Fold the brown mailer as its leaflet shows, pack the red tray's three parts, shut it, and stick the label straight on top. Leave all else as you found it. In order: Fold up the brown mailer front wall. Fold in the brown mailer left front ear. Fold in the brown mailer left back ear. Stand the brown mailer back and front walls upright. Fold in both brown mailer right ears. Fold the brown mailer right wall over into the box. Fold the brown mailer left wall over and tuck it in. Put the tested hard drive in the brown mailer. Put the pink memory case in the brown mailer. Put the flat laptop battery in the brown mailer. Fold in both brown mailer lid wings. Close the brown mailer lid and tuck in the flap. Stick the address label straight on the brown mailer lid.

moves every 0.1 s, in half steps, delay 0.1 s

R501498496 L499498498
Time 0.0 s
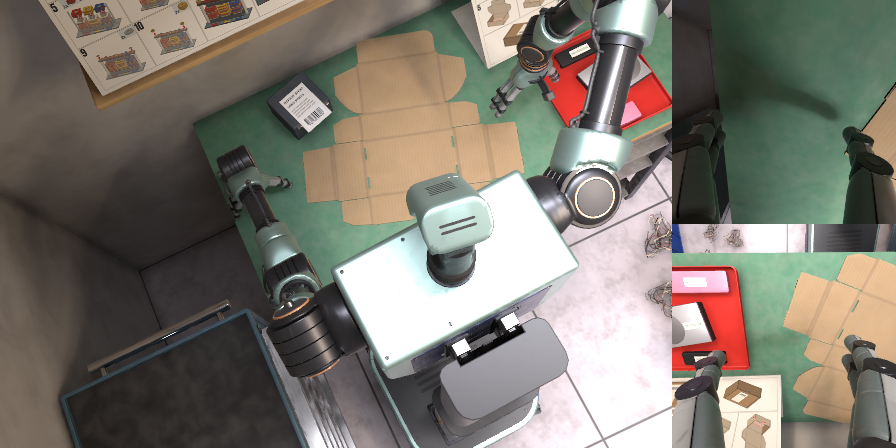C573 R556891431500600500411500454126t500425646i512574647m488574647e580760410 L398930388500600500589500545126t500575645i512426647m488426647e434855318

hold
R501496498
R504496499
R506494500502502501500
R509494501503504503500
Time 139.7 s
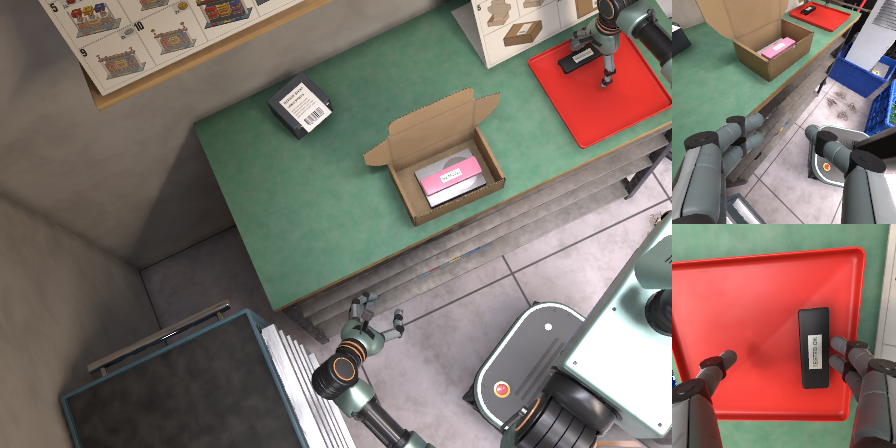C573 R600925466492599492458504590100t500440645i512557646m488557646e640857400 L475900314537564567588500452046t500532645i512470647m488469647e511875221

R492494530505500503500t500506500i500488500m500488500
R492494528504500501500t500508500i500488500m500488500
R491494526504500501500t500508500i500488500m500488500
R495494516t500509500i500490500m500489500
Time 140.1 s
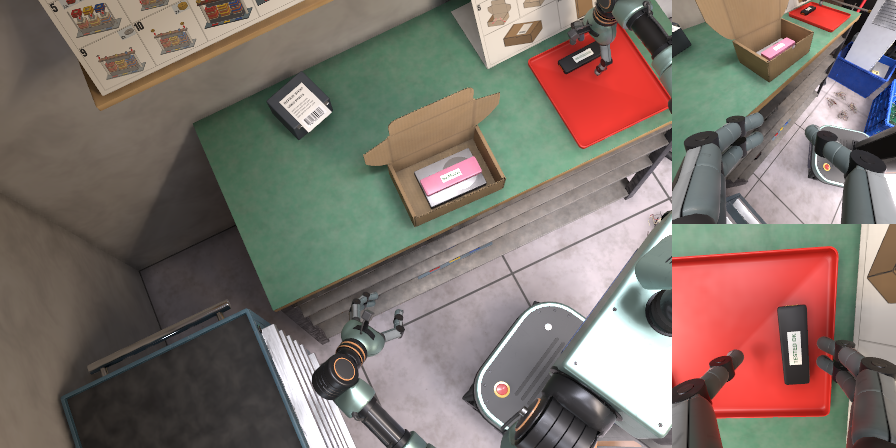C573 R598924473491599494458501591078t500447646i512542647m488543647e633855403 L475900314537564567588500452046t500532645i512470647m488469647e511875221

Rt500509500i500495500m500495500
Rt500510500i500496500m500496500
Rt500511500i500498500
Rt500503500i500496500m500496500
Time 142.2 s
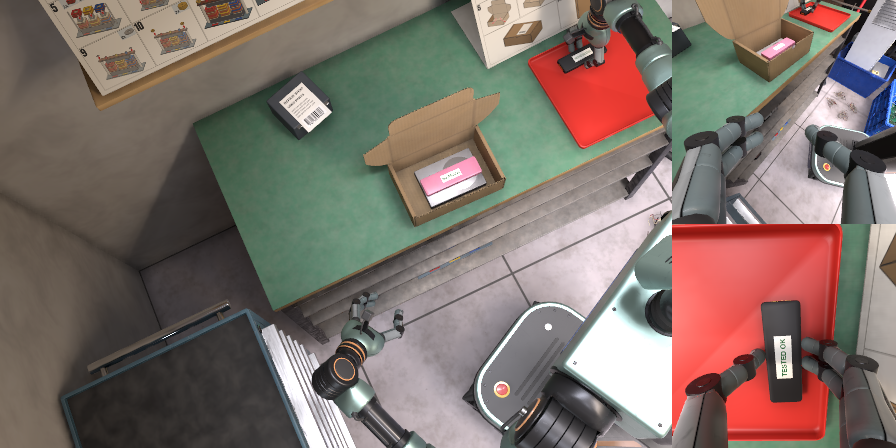C573 R597934476491599496455500589039t500471646i512526647m488527647e624854405 L475900314537564567588500452046t500532645i512470647m488469647e511875221

Rt500501499i500498499m500499499
Rt500507499i500497499m500497499
Rt500512497i500495498m500495498
Rt500513497i500492498m500492498
hold
R501498496i500491498m500491498
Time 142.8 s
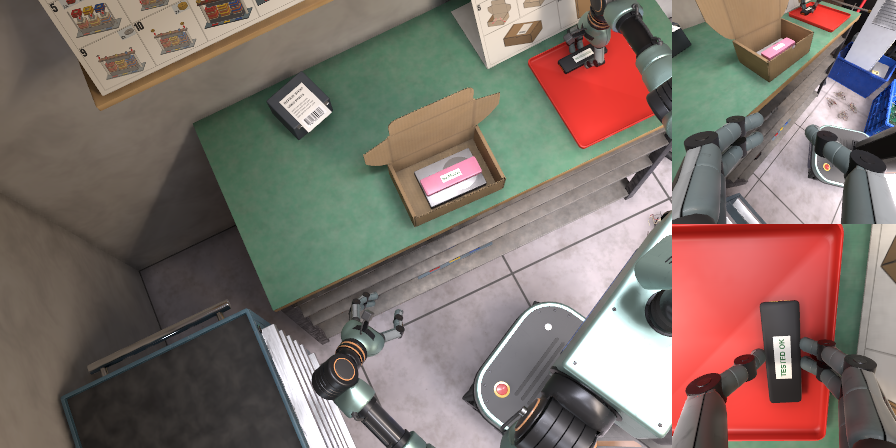C573 R598934476491599495455500589035t500472645i512525647m488525646e624854405 L475900314537564567588500452046t500532645i512470647m488469647e511875221

hold
hold
hold
R501452498501500502500
R501406496501502502500
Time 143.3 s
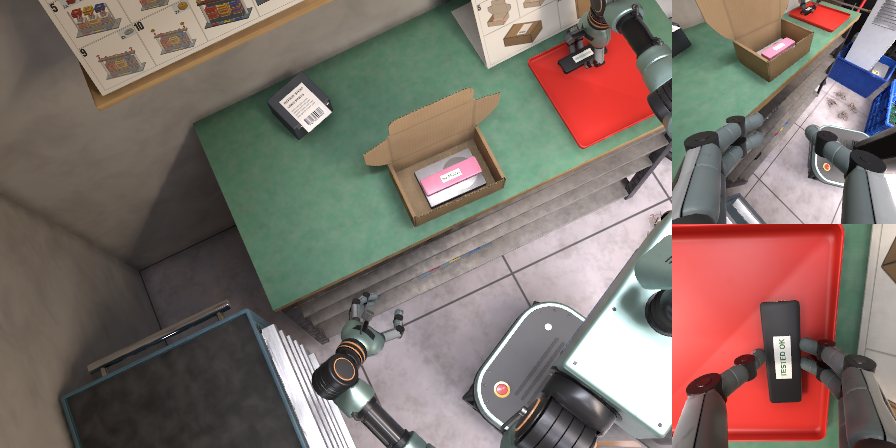C573 R598934476491599496455500589035t500472645i512525647m488525646e624855404 L475900314537564567588500452046t500532645i512470647m488469647e511875221

R498384488
R492394473498498499500
R478424442497494497500
R464460415494492494500
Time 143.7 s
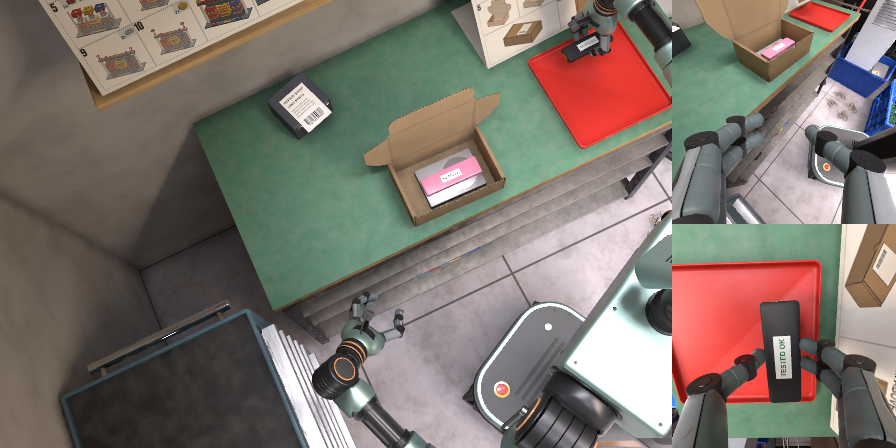C573 R597914473491599496455500589035t500472645i512524647m488525647e636853404 L475900314537564567588500452046t500532645i512470647m488469647e511875221

R456484398494492494500
R455492394494494495500
R457494394497494497500
R457494394497496497500
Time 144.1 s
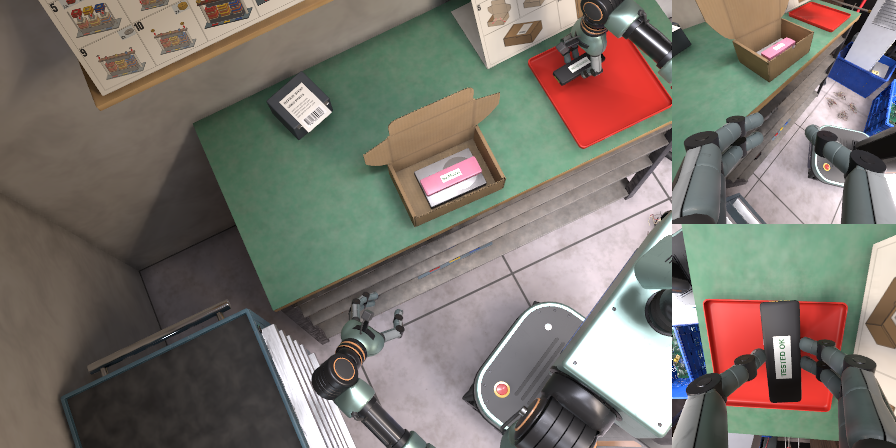C573 R588909454496600492450504587035t500472645i512524647m488525647e644856399 L475900314537564567588500452046t500532645i512470647m488469647e511875221

R458494396499496498500
R455496394499498498500
R451496400
R444496404500500500500
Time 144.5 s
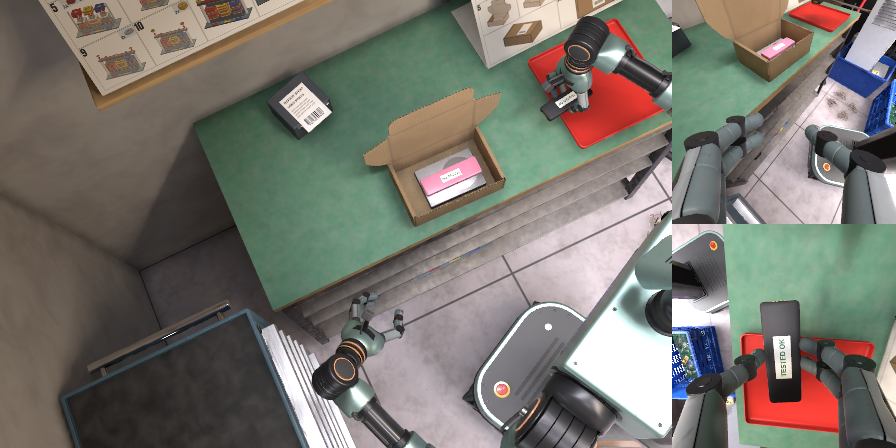C573 R579909432498600492448506585035t500472645i512524647m488525647e645864391 L475900314537564567588500452046t500532645i512470647m488469647e511875221

R429496419502500506500
R416498436504502513500
R405500449505504515500
R398500454507504515500
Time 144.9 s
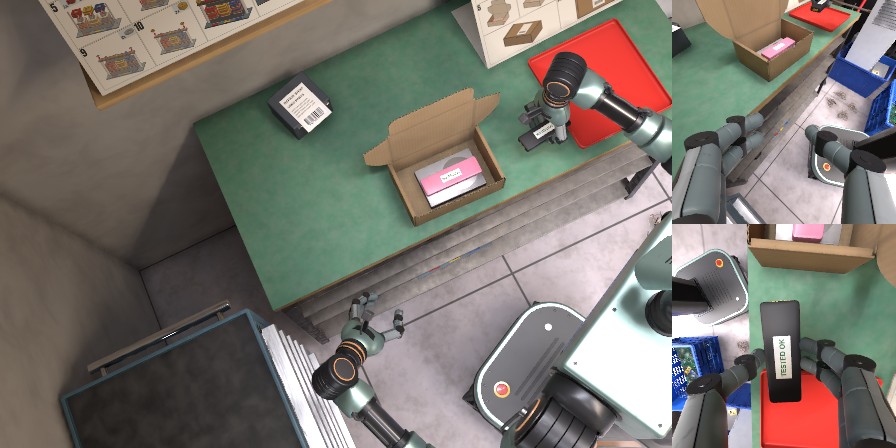C573 R564908415494600494448502586035t500472645i512524647m488525647e632876379 L475900314537564567588500452046t500532645i512470647m488469647e511875221

R399500457505506511500
R400500459502508508500
R395500459500510500500
R398498460498510494500
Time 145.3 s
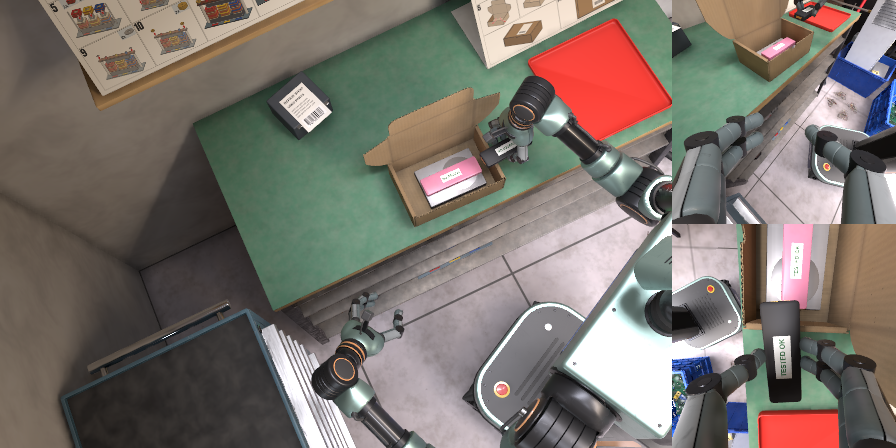C573 R542909406485599497453495588035t500472645i512524647m488525647e609883364 L475900314537564567588500452046t500532645i512470647m488469647e511875221

R395498459496510493500
R402500461496510495500
R442498476499508496500
R483496491
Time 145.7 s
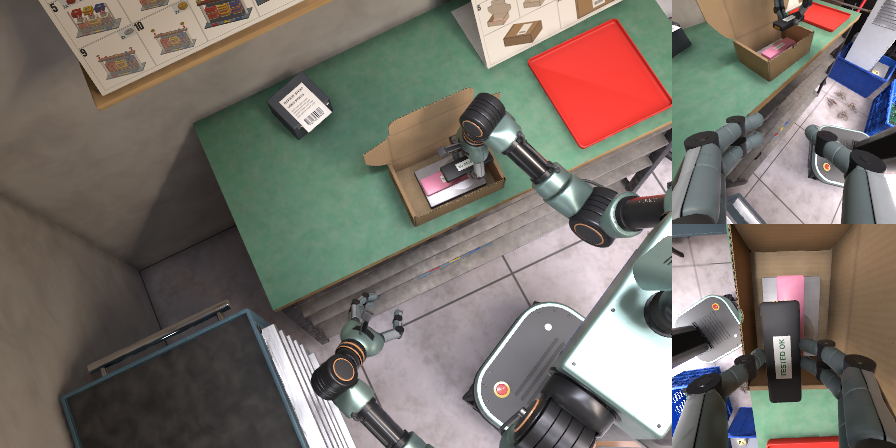C573 R520910398490599496459500591035t500472645i512524647m488525647e585878353 L474901314537564567588500452046t500532645i512470647m488469647e511875221

hold
hold
hold
hold
